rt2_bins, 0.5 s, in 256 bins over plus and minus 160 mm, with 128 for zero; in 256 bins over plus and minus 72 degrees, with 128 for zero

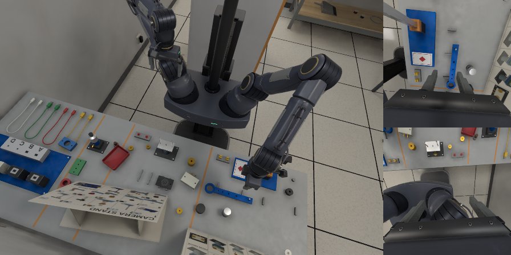R 156 -201 353, 0 0 -100, 0 -100 0, 110. L 465 248 162, 0 0 -100, 100 -3 0, 48. Base. Camera 806 41 1002, -53 -8 -85, -26 96 7

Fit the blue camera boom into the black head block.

0 128 128 128 128 128 128 0 149 111 72 128 128 128 145 128 128 128
